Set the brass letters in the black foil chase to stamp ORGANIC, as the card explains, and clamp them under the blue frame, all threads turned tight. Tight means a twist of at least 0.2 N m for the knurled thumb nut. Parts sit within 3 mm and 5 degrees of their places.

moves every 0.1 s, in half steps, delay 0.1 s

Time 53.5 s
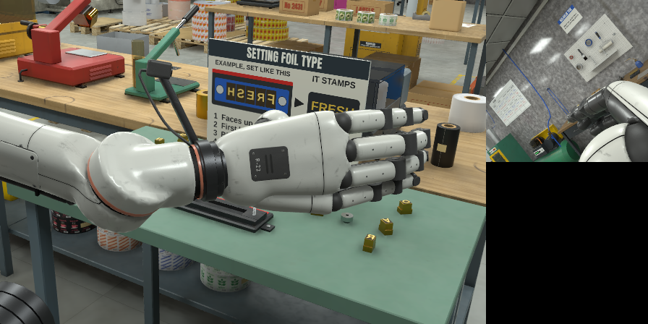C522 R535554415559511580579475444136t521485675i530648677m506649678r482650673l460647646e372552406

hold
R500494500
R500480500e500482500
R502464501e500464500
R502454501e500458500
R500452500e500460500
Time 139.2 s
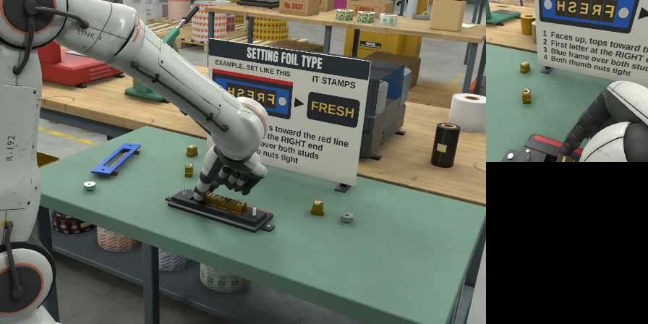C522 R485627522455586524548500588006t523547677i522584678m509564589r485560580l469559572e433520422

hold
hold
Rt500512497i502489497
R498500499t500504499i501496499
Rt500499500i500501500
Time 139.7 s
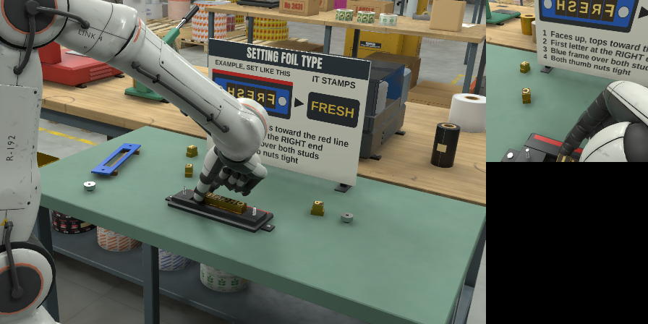C522 R485628522455586524548501588007t523547677i522585678m509564589r485560580l469559572e433520422

Rt500498500
Rt500498500i499501500
Rt500497500i499502500
Rt499494500i499506500m500499502r500499502l500499502
Rt499489499i499512499m500500503r501496504
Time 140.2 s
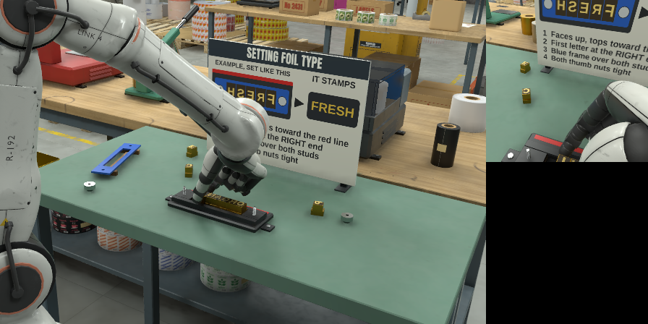C522 R485627522455586524548500588011t523544677i522587678m509564589r485560580l469559572e433520422

Rt498489499i499513499m500498510r500498508l501497507
R500494500t499496500i500511500m500499506r500499506l501499504
R500476500501498498500t499501500i500502500m499499509r500500504l501498507
R498460501500498494500i500497501m499500508r500500503l501499506
R494456505499498483500t500502500m500500503r500500503
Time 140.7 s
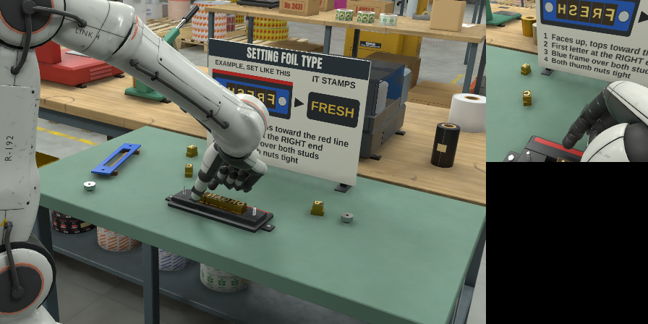C522 R485625522456586524548500588025t521535676i521600678m509562600r486557588l469556580e432520421

R489460509498494472500i500497500m500500503r500500503
R482464518497492468500m500500503r500500503
R480470525498494466500m500500503r500500503l500500501
R477474533500494465500
R474478538502492465500
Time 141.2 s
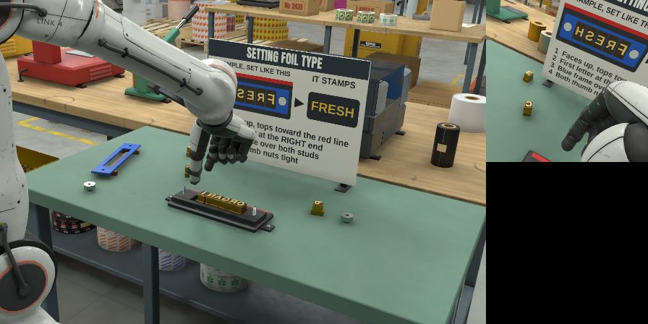C522 R482616527480596521542489590022t521536676i522597678m509562605r486557593l469556584e422519414

R472482546504490466500
R470488551504488468500
R465492560501486469500
R464496564499484470500
R467498559495486475500
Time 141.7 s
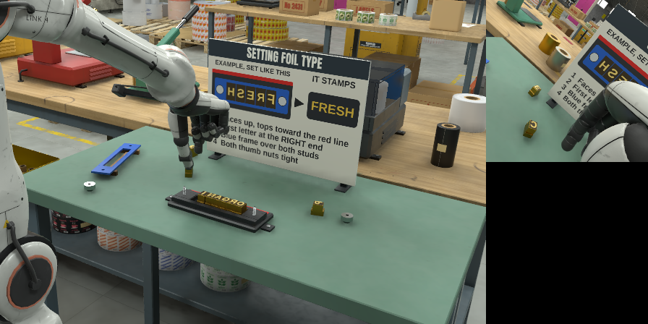C522 R476612541508597521526478594022t521536676i522597678m509562605r486557594l469556585e420519411

R472500550493488481500
R475500542492490485500
R476502539492490485500
R478502537490492484500
R478506537489492482500
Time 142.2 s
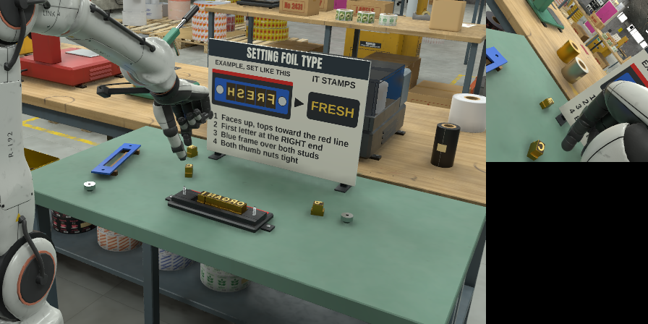C522 R470613554524596514512483598022t521536676i522597678m509562605r486557594l469556585e424520420

R478508537485492479500
R478512539484492476500
R478514537485494473500
R480518532486494471500
R485522521489494474500
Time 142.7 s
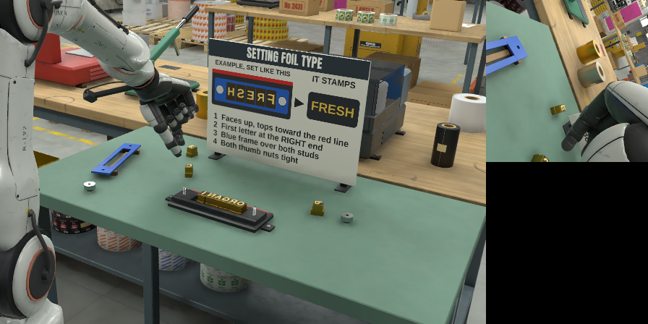C522 R466615563541591503504495600022t521536676i522597678m509562605r486557594l469556585e425521433

R493520510494494479500
R497510503
hold
hold
hold
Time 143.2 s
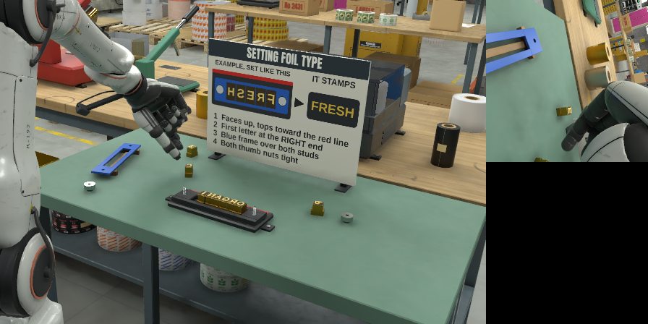C522 R464619567554584500500500600022t521536676i522597678m509562605r486557594l469556585e424523439

hold
R501498496
R503496497
R503496497
R501498496
hold
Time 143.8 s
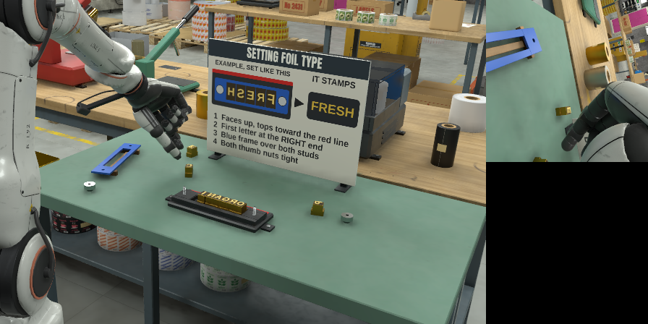C522 R465619566554584500500500600022t521536676i522597678m509562605r486557594l469556585e424523439

hold
R508514502
R517532505500502500500
R524542505
R526540504t500502500i500498500
R523534501t500504500i500495500
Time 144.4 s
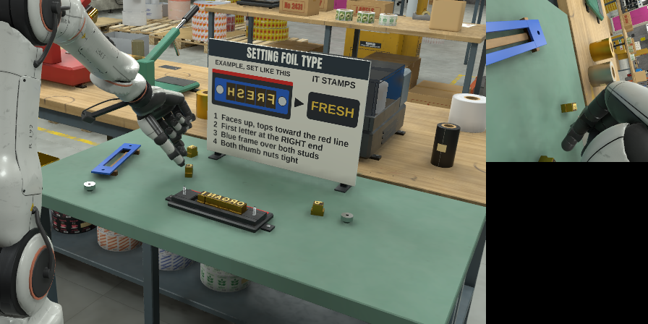C522 R467625567554584499501500600022t521536676i522597678m509562605r486557594l469556585e425524442

R515524498
R507510496t500504500i500495500
Rt500503500i500495500
Rt500503500i500495500
Rt499503500i500495500
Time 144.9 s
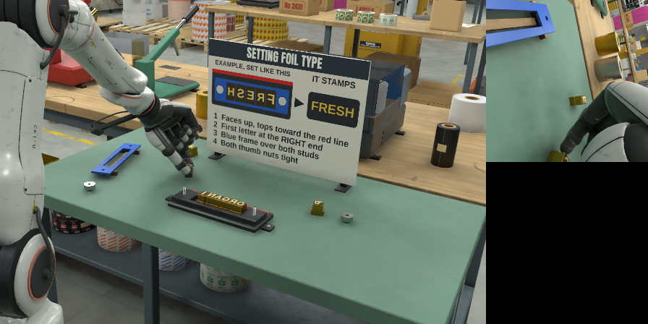C522 R471631568554584499501500600014t522542676i522591678m509562605r486557594l469556585e427525445

Rt499503500i500495500
Rt500503500i501494500
Rt500504500i501494500
Rt500502500i500497499
R501496496t501508498i501492497m500500497r500500498l501500498
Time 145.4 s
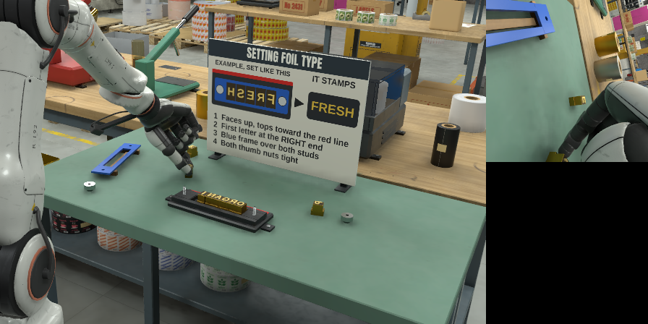C522 R471630568554584500501500600008t521545677i522585679m509562605r486557594l469556585e427525445

R503480497503502503500t501513496i502487495m500499495r500500496l501501496
R504462495510504507500t501515495i502486495m500500495r500500496
R505446485517508512500t501516495i502485495m500500495r500500496l501501496
R507442471523510515500m500500496r500500496l501501497
R513444452526512516500m500500496r500501496l501501497
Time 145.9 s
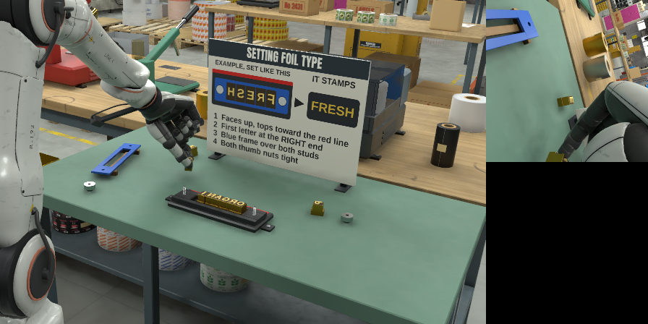C522 R471624567550587504504493600006t521546676i522583678m509562600r486557589l470557580e426523440

R516454434526514516500t502515496m500500496r500501496l500501497
R515468417519518514500m500500496r500501496l500501497
R516480405510522509500m500500496r499501496l500501497
R515494410496526501500m500500496r499501496l500501497
R513502422482528497500
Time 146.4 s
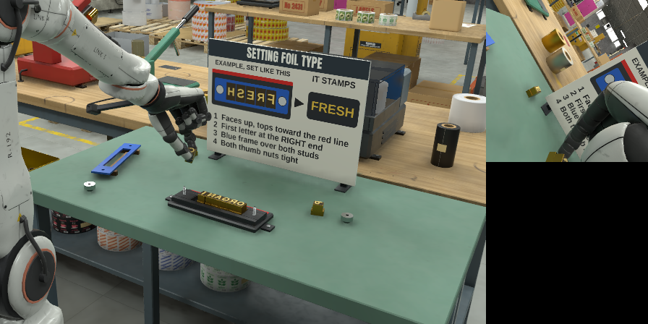C522 R474613548540590516521474594006t521546676i522583678m510562593r486558583l470559575e422519415

R509508436473526494500m500501497r500502498l500500498
R506510445469524491500
R505514456469522491500
R505518464471518491500
R503522476477514493500
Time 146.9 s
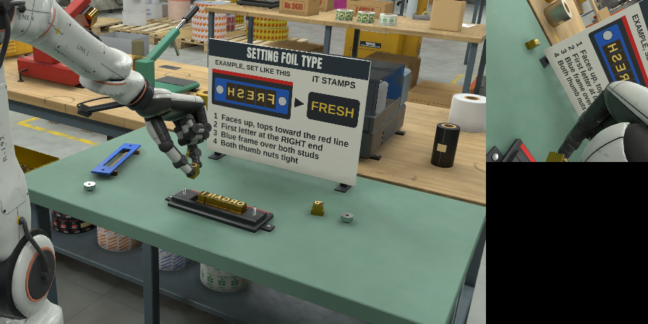C522 R477615531545589492540488591006t521546676i522583678m510563589r486560580l469559572e421519412

R502520488483512495500
R499514496488506498500
hold
R501498498498500499500
hold
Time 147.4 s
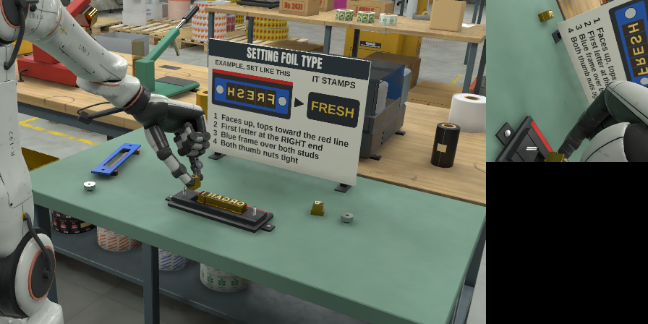C522 R478619526547584474549500587006t521546676i522583678m510563589r486560580l469559572e422519419

hold
R506502500500502500500
R513504500500504500500
R511510499
R504514499
R501518498
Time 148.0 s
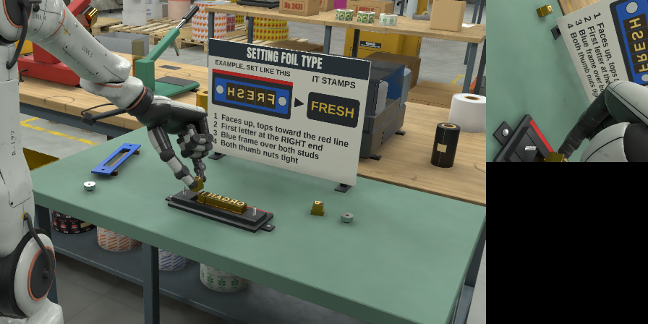C522 R480620526546584472550500586006t521546676i522583678m510563589r486560580l469559572e423520421

R501518498
R501516498
R501512498
R501510498
R501510498
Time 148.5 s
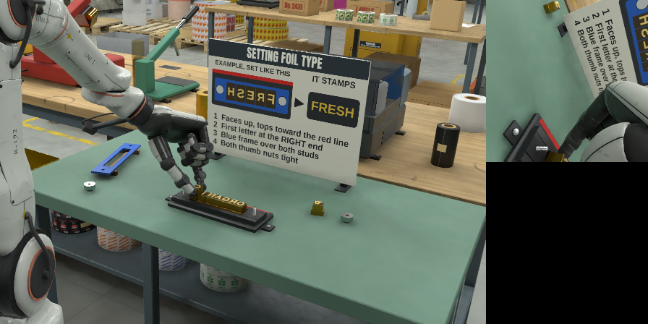C522 R480625526547584472550500586006t521546676i522583678m510563589r486560580l469559572e423520423

R501506498
R503504497
R503504497
hold
R501502498
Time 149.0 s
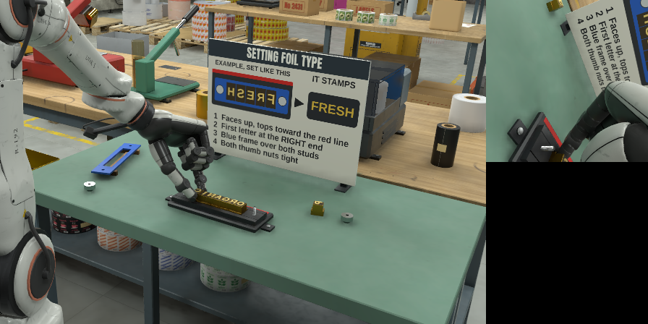C522 R480627526547584473550500586006t521546676i522583678m510563589r486560580l469559572e423520424

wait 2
R499492498
R497480497
R496472499
R498470499
R498470499
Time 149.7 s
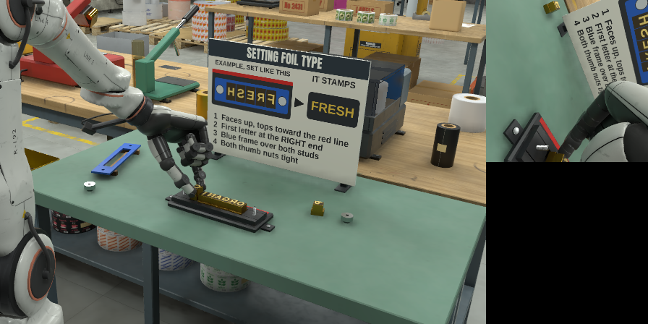C522 R480624525547584473550500586006t521546676i522583678m510563589r486560580l469559572e423520422

R499474498
R499484498
hold
hold
hold
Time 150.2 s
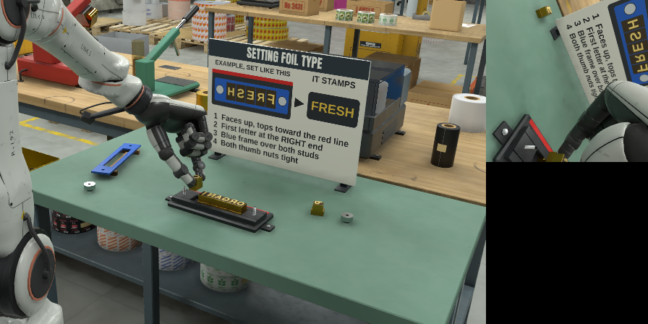C522 R479619525547584473550500586006t521546676i522583678m510563589r486560580l469559572e423520420

hold
hold
R500498500
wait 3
R504500501
R506504502
R504510499
R501514498
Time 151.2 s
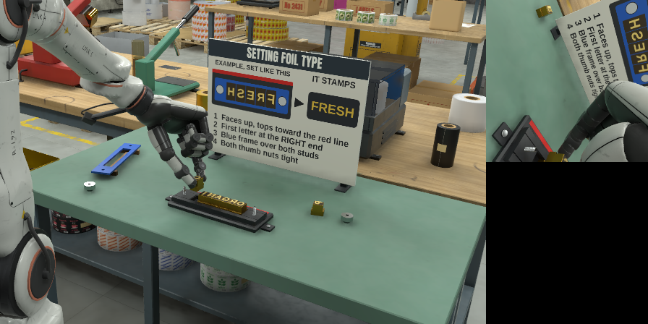C522 R480620526547584472550500586006t521546676i522583678m510563589r486560580l469559572e423520421

R501518498
R501520498
R501516498
R501512498
R501510498
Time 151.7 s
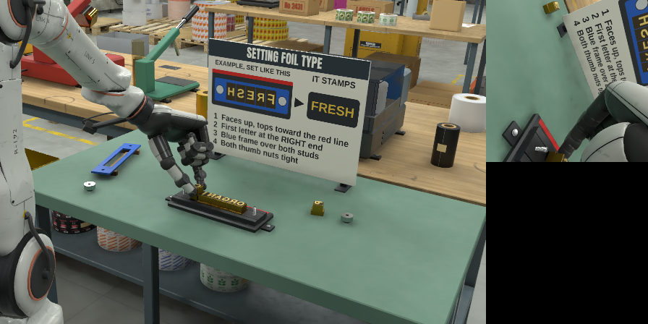C522 R480625526547584472550500586006t521546676i522583678m510563589r486560580l469559572e423520423

R501508498
R501506498
R503504497
R503504497
R501504498
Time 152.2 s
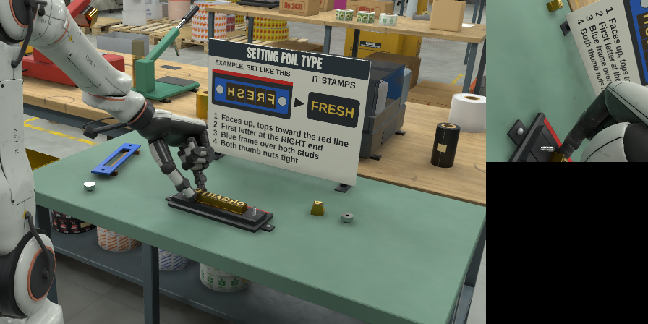C522 R480627526547584473550500586006t521546676i522583678m510563589r486560580l469559572e423520424

hold
hold
R501480498
R502458499504500501500
R507446504515496505500
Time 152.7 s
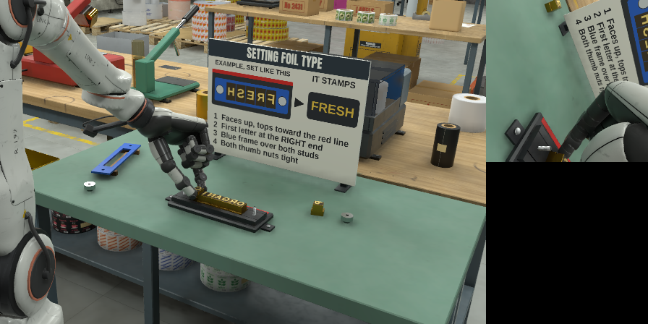C522 R480625526547584473550500587006t521546676i522583678m510563589r486560580l469559572e423520423

R515450511525494508500
R530460526533494510500
R542476542533494508500
R554494562520496504500
R557512574502500499500
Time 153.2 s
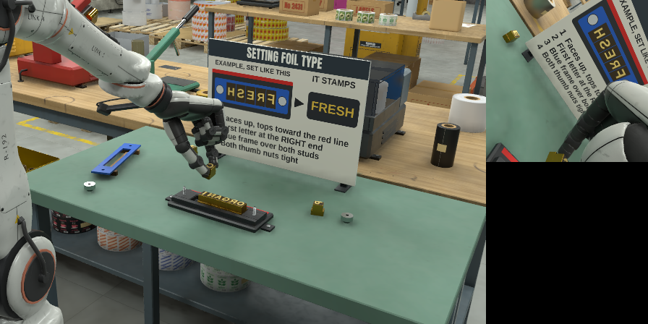C522 R486615533542591494547484587006t521546676i522583678m510563589r486560580l469559572e422519415

R547532566485504495500
R530546547473504492500
R512550529472504489500
R504546514476504491500
R499538504485504493500
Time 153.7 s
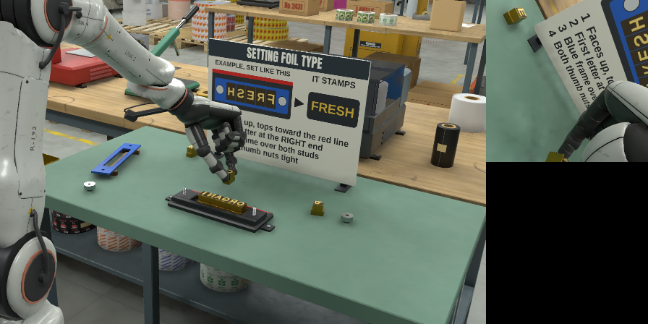C522 R497625547545586477549497587006t521546676i522583678m510563589r486560580l469559572e429524439

R500530500493502496500
R499518498
hold
hold
hold
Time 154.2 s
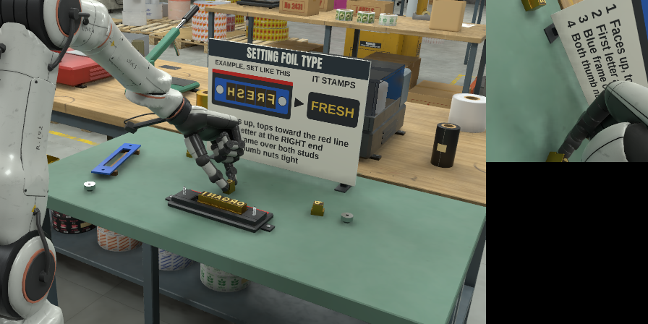C522 R497631547547584472550500586006t521546676i522583678m510563589r486560580l469559572e430526446

R501500498t501508498i501493498
Rt501500500i500500501
Rt500499500i500501500
Rt500499500i500501500
Rt500498500i500502499
Rt500498500i499503500
Rt500491500i499511500m500499506r500500504l501498504
Rt500493500i499510500r500498505l500498504
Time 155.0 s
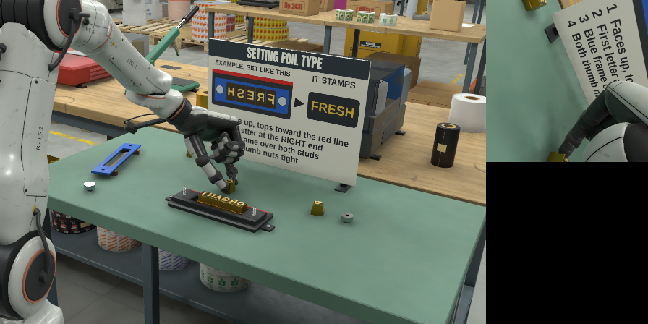C522 R497631547547584472550500586011t521542676i522587678m510563589r486560580l469559572e431526446

Rt500496500m500497507r500496506l501497505
Rm499499508r500498508l501499506
Rt500505500i500497500m499500510r500499509l501499508
Rt500506500i500495500
Ri500494500
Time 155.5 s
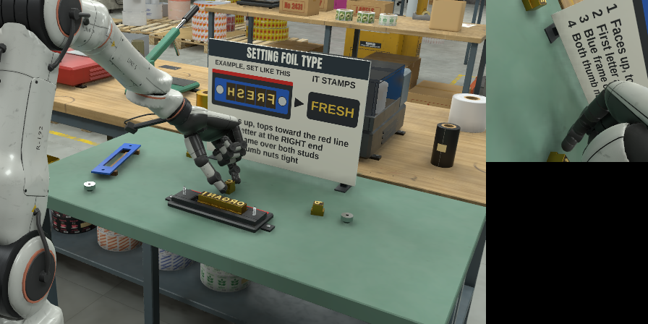C522 R497631547547584472550501586021t521536676i521597678m509561600r486557589l470556580e431526446

Rt500504500i500494500
Rt500504500i500494500
Ri500494500
Rt500504500i501494500
Rt500504500i501494500
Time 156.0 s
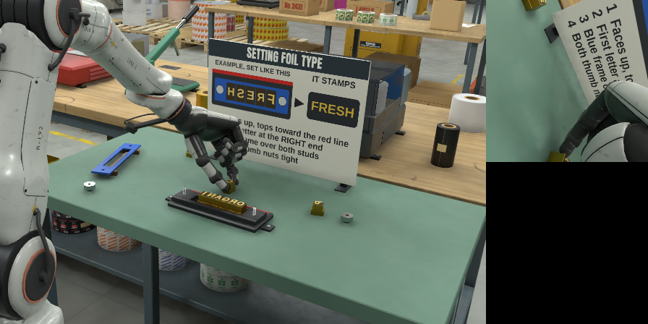C522 R497631547547584472550500586009t521544677i522587678m509562605r486557594l470555585e431526446

Rt501503499i501495498
R499498498t501508497i501491496m500500496r500501497l501501497
Rt501514496i502486495r500500496l501501496
Rt501515496m500500495r500500496
Rm500500495r500500496l501501496
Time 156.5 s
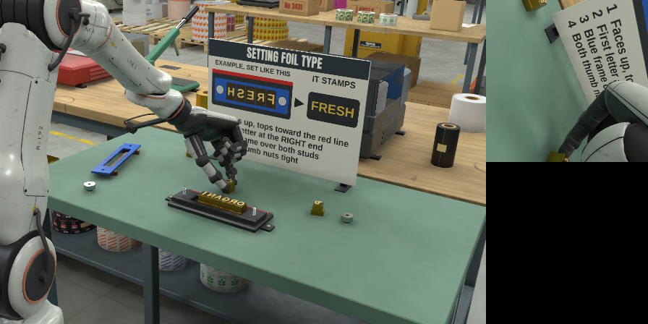C522 R497631547547584472550501586006t521545676i522584678m509562602r486558591l470556582e430526446

Rr500500496
Rm500500496r500500496l500501497
Rm500500496r500501496l500500497
hold
Rt501512497i502489497m500500496r499501496l500501497
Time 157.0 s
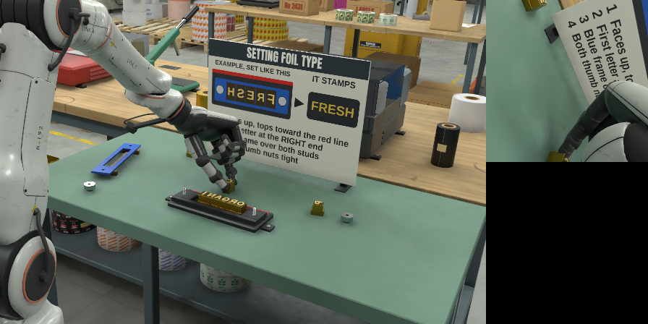C522 R497631547547584472550500586006t521546676i522584678m509562596r486558585l470558577e430526446

Rt501507498i501493498m500500496r499501496l500501497
Rt501506498i501495498m500500496
Rm500501497r500502498l500501499
Rm500501499
Rr500502500
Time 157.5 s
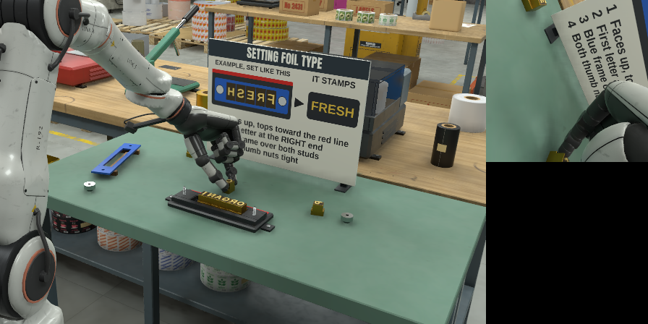C522 R497631547547584472550500586007t522546676i523585678m509563590r486559580l469559573e430526446

hold
hold
R499480496508498502500
R500460492516496503500
R498446485524494505500i500493498
R492442479529494509500t501507499i501492498
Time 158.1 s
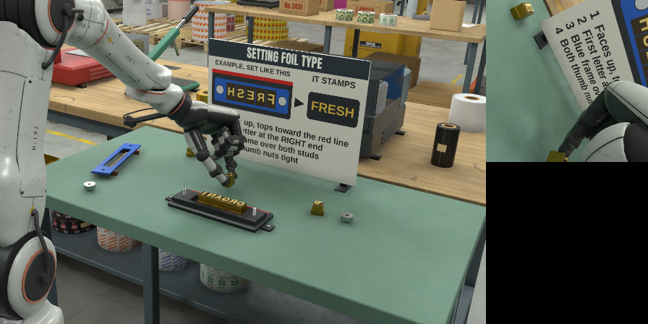C522 R497627547546586478549496587007t522546676i523585678m509564590r486561580l469559573e430524442

R477438460531494509500t501509498i501491498m500500499r499500499
R459444442525494508500t501510497i502489497l500500499
R446466431506498502500t501512497i502488496
R441492432482502497500t501513497i502486496r500501499
R450512445468506495500t501514496
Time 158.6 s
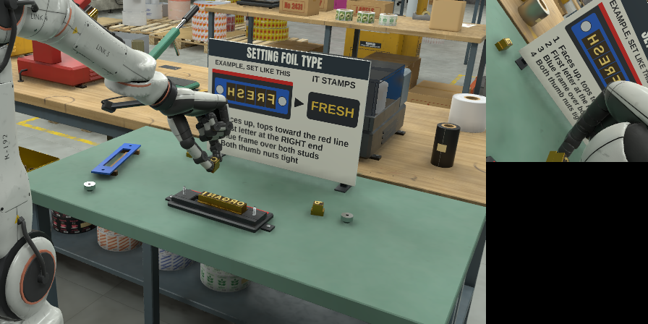C522 R486613534543590498545481587006t522546676i523584678m509564589r485560580l468559572e422519416

R460522461464508493500i502486496
R475528478471506493500
R486528490478504496500
R495516496486504498500
R499504498494502500500
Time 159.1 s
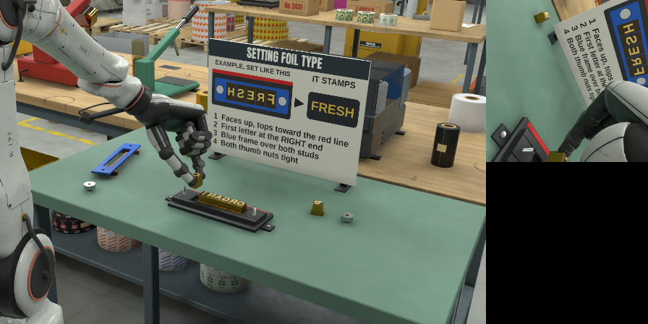C522 R479619526548584475548499588006t522547676i523585678m509563589r486561579l468559572e422519418

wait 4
R501500498
hold
hold
hold
R504502499
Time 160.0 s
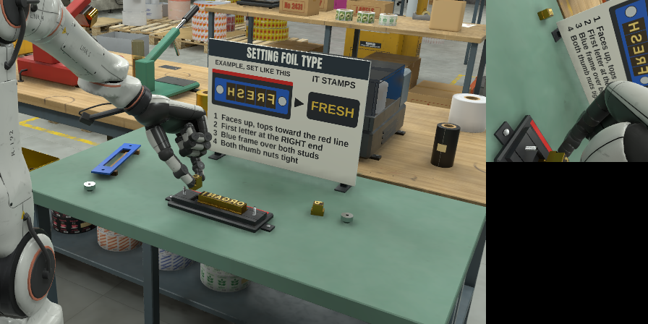C522 R479619526547584474549500587006t522547676i523585678m509563589r486561579l468559572e423520419

R508504500500502500500
R506510500
R502516499
R501518498
R499518498
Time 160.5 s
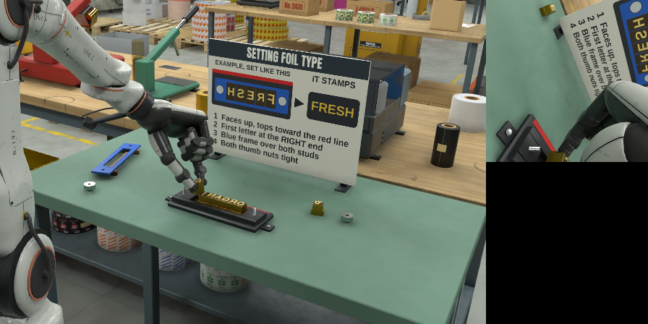C522 R480623526547584473550500587006t522547676i523585678m509563589r486561579l468559572e423520421

R499516498
R501512498
R501510498
R501510498
R502506499
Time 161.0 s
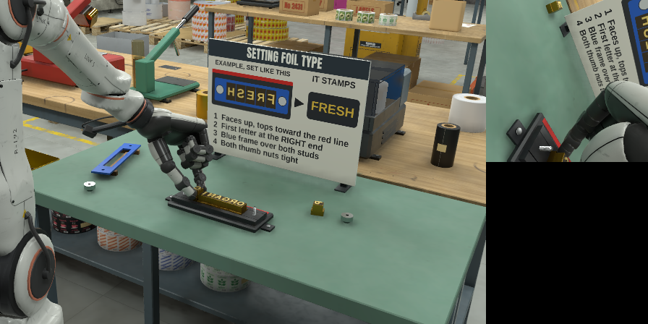C522 R480627526547584473550500587006t522547676i523585678m509563589r486561579l468559572e423520423

R503504497
R503506497
hold
hold
Rt501507498i501493498
Rt500501500i501500500
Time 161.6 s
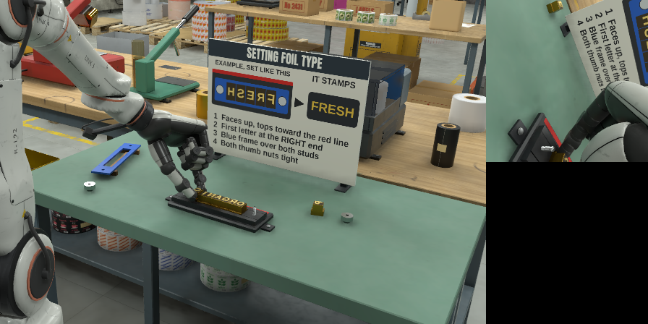C522 R480627526547584474549499587006t522546676i523584678m509563589r486561579l468559572e423520424

Rt500499500i500501500
Rt500499500i500502500
Rt500499499i499503500
Rt500498499i499504500
Rt500492500i499513501m500499506r500498505l501498504
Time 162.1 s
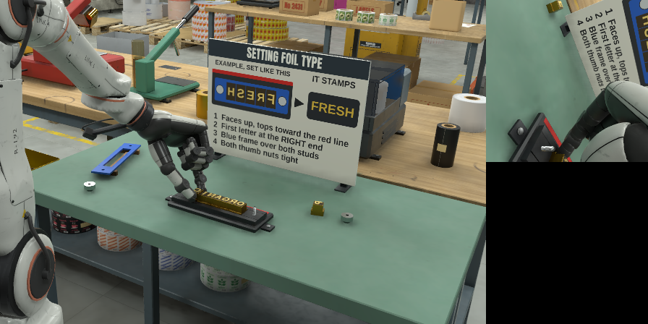C522 R480627526547584474549499587010t521543677i523584678m509563589r486561579l468559572e423520424

Rt500491500i499516500
Rt500495501i499517501m499499511r500497510l501497508
Ri499505500r500499506l500499505
R501494498t500498500i500502500m500501505r500500505l501499503
R501476498502500501500t500492500i500504500m500500503r500500503l501500502
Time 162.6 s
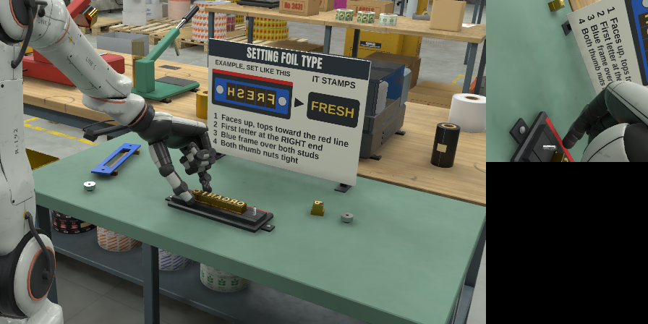C522 R480628525547584473550500587026t521535677i521601678m509562599r486558587l469556579e423520424

R500458500505502504500t500488500i500509500m500500503r500500503l501500502
R495450503516508509500m500500503r500500503l501500502
R490454505526512512500i500504500m500500503r500499502l500500503
R484462512531514514500r500499502
R480470517533514514500l500500502
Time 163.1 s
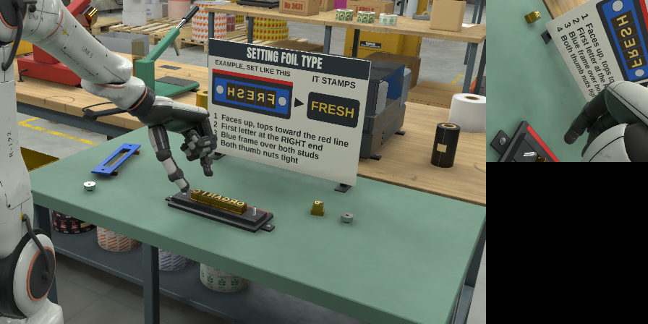C522 R479619527541589481554493584041t521523677i521610678m509562605r486558593l470556583e422519416

R475478520533512514500
R473484521532512512500
R472488525532514512500
R470492524533514514500
R467494526533514514500
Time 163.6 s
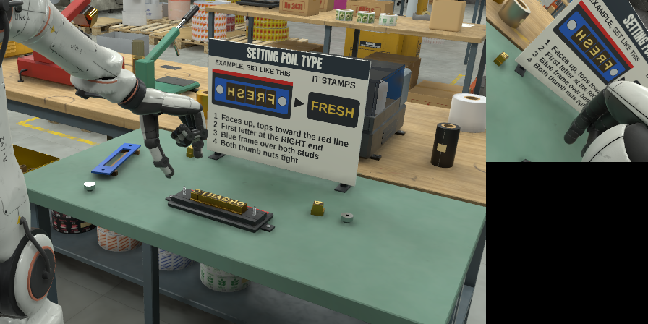C522 R471613534529596506566476571042t521523677i521610678m509562606r486557594l469556585e421519409

R467494527531516514500
R464498531529518515500
R460500536528518517500
R454502540526520518500
R451502546521524519500
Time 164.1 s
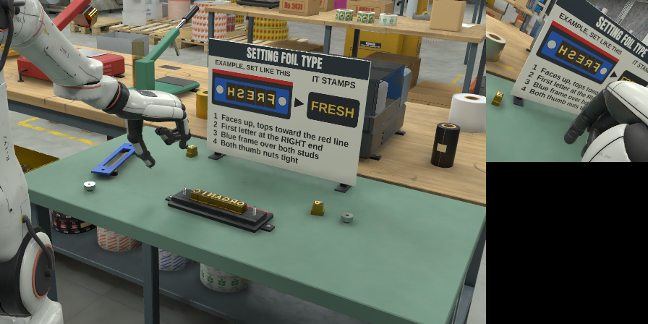C522 R462612543519594528578468553042t521523677i521610678m509562606r486557594l469556585e422519411

R446500553515526521500
R443500556506528523500
R445500557496528522500
R445500557487528521500
R448500555482526519500
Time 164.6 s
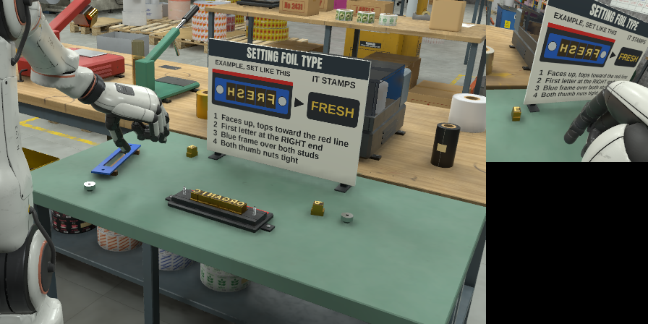C522 R446612559510593536595480525042t521523677i521610678m509562606r486557594l469556585e420521429

R450500554478524518500
R453502551476524516500
R456504549478524512500
R459510546479522508500
R463512541479520506500
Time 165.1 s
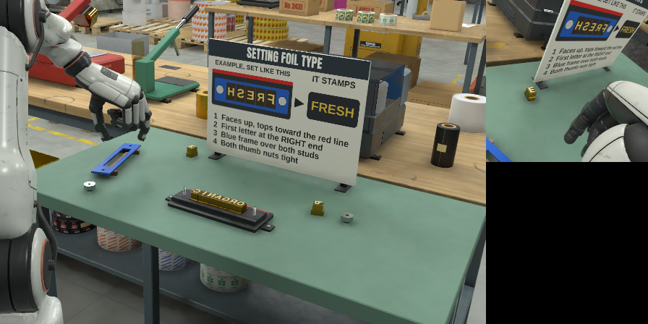C522 R431613573502599516600497501042t521523677i521610678m509562606r486557594l469556585e414531458

R469518534482520505500
R477528528486520504500
R486530519491516502500
R496516507496506501500
hold
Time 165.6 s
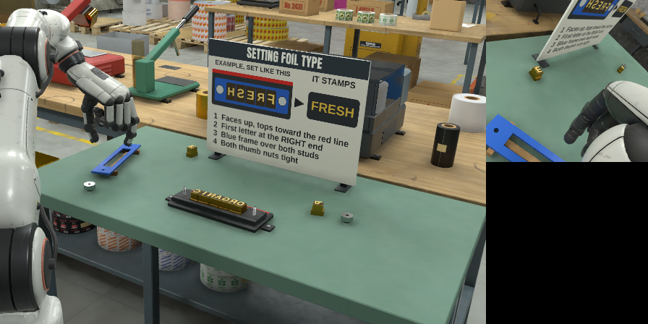C522 R423619581500600500598500482042t521523677i521610678m509562606r486557594l469556585e409551481

hold
R503498497500500500500
R502500499
R509512505
R515526511
